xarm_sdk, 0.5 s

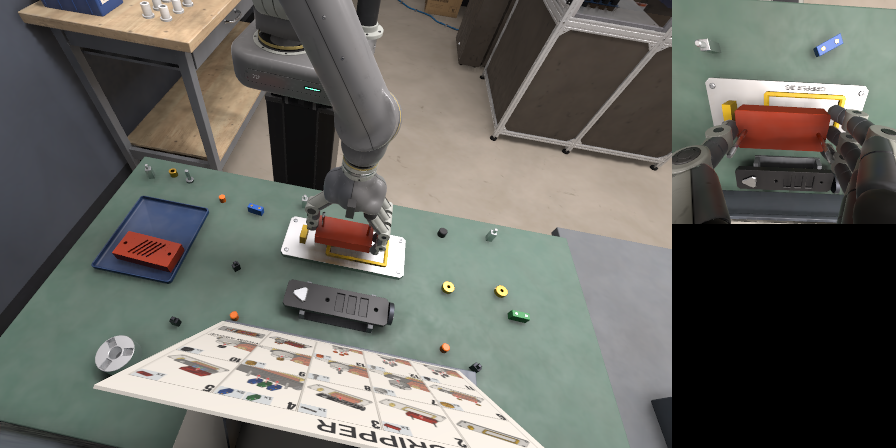R 377 235 82, 0 0 -100, -6 100 0, 117, tips 0 -73 176, 30 66 178, 0 67 178, -30 66 178. Base. Camera 783 260 641, -59 -7 -80, -24 97 9
arm.set_servo_cartesian([377.4, 234.7, 82.2, -179.8, 0.2, -176.4])
arm.set_gripper_position(651)
arm.move_thumb(0.0, -73.3, 176.2)
arm.move_index(30.3, 66.2, 178.2)
arm.move_middle(0.0, 66.7, 178.1)
arm.move_ring(-30.3, 65.9, 178.3)
base.move(0.0, 0.0, 0.0)

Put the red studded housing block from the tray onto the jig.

arm.set_servo_cartesian([372.8, 262.0, 74.6, -180.2, 0.3, -176.2])
arm.set_gripper_position(566)
arm.move_thumb(0.0, -54.7, 178.1)
arm.move_index(30.3, 56.4, 179.1)
arm.move_middle(0.0, 56.5, 179.0)
arm.move_ring(-30.3, 56.1, 179.1)
